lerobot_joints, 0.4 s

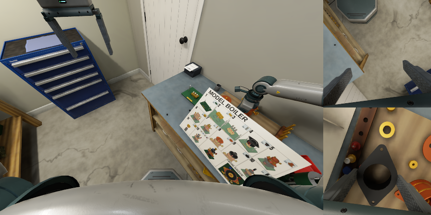R joints 92 72 -114 108 -97 68 -13, 504 -477 61, 0 0 -100, 76 -65 0, 96. L joints 128 45 -107 99 -63 96 -119, 567 275 443, 0 0 -100, -16 99 0, 128. Torso joints 743. Base. Camera 129 -1 659, 59 0 -80, 0 -100 0
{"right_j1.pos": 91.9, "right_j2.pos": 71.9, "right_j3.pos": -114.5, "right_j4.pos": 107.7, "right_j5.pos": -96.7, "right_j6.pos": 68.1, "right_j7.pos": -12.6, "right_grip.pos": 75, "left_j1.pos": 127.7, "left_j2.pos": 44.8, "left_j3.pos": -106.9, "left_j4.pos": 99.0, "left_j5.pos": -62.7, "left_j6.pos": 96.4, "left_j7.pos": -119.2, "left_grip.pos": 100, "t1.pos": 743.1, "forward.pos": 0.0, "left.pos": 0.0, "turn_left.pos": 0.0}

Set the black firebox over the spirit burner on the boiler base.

{"right_j1.pos": 98.1, "right_j2.pos": 73.8, "right_j3.pos": -110.7, "right_j4.pos": 110.5, "right_j5.pos": -92.6, "right_j6.pos": 76.8, "right_j7.pos": -12.8, "right_grip.pos": 71, "left_j1.pos": 127.8, "left_j2.pos": 44.9, "left_j3.pos": -106.8, "left_j4.pos": 99.1, "left_j5.pos": -62.7, "left_j6.pos": 96.5, "left_j7.pos": -119.1, "left_grip.pos": 100, "t1.pos": 743.0, "forward.pos": 0.1, "left.pos": 0.0, "turn_left.pos": 0.0}
